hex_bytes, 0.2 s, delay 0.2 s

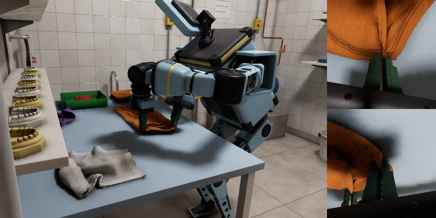R 50 335 937, -26 87 -41, 90 6 -44, 4. L -70 336 901, 4 99 10, 45 8 -89, 6. Base. Camera 1129, 1 28 96, 100 -3 0

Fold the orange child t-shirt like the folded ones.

7D57EB7A1800800800FFE80B7EC7A5800800800EF4800800800
